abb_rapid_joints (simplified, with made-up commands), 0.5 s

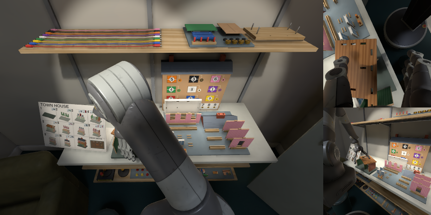R joints -36 35 -13 105 -30 69 -123, 501 121 170, -16 -39 -91, -72 68 -16, 152, tips 0 -93 176, 30 91 178, 0 91 178, -30 90 178. Torso joints 776. Base. Camera 19 133 889, 68 -21 -70, -30 -96 0
MoveAbsJ [-35.5,35.3,-12.9,105.5,-30.0,68.7,-122.6], v10, fine, tool0;
g_MoveTo 152.3;
Set_thumb [0.0,-92.8,175.6];
Set_index [30.3,90.8,177.7];
Set_middle [0.0,90.7,177.8];
Set_ring [-30.3,90.4,177.7];
Set_torso [776.1];
Set_base [0.0,0.0,0.0];

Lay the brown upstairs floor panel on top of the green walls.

MoveAbsJ [-20.3,33.0,-7.2,102.7,-14.3,56.6,-139.8], v150, fine, tool0;
g_MoveTo 152.0;
Set_thumb [0.0,-92.7,175.7];
Set_index [30.3,90.6,178.2];
Set_middle [0.0,90.4,178.2];
Set_ring [-30.3,90.4,178.2];
Set_torso [776.9];
Set_base [-0.1,0.0,0.0];
